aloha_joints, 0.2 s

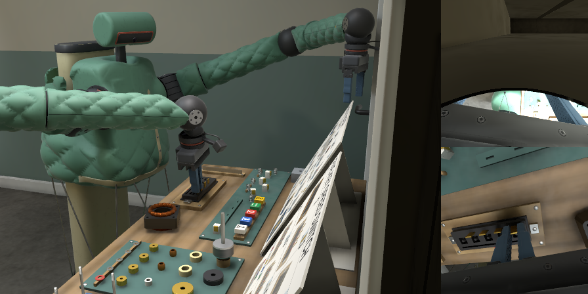R joints 125 65 -121 127 -74 77 -137, 599 -302 44, -2 12 -99, 23 -97 -12, 11. L joints 115 29 -99 78 -70 98 -131, 881 125 246, 0 0 -100, 0 -100 0, 110. Torso joints 486. Camera 1259 -1222 491, -51 81 -29, 85 53 -1
[2.003, 0.507, -1.723, 1.361, -1.221, 1.705, -2.292, 1.00, 2.186, 1.138, -2.117, 2.213, -1.289, 1.349, -2.390, 0.10, 0.486]

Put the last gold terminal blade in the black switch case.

[2.003, 0.507, -1.723, 1.360, -1.221, 1.705, -2.293, 1.00, 2.189, 1.112, -2.126, 2.221, -1.330, 1.374, -2.356, 0.07, 0.486]
